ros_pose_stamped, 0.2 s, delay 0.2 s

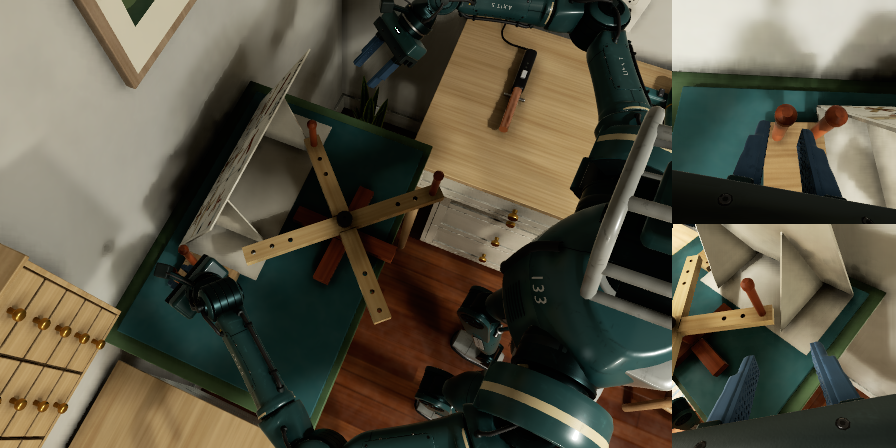R 569 -279 217, 43 61 -67, 82 -58 0, 51. L 697 265 112, 69 -6 -72, -11 -99 -2, 28. Base. Camera 272 360 1117, 19 -32 -93, -87 -48 -2
right_pose: {position: {x: 0.5686, y: -0.2792, z: 0.2169}, orientation: {x: -0.811, y: -0.422, z: -0.361, w: 0.185}}
right_gripper: {position: 0.0505}
left_pose: {position: {x: 0.6972, y: 0.2653, z: 0.1118}, orientation: {x: 0.925, y: -0.054, z: 0.375, w: 0.011}}
left_gripper: {position: 0.0277}
base: {forward: 0.0000, left: 0.0000, turn_left: 0.000}

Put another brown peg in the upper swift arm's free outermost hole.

right_pose: {position: {x: 0.5685, y: -0.2791, z: 0.2171}, orientation: {x: -0.810, y: -0.422, z: -0.362, w: 0.185}}
left_pose: {position: {x: 0.7195, y: 0.2630, z: 0.0846}, orientation: {x: 0.925, y: -0.054, z: 0.376, w: 0.011}}
base: {forward: -0.0001, left: 0.0000, turn_left: 0.000}
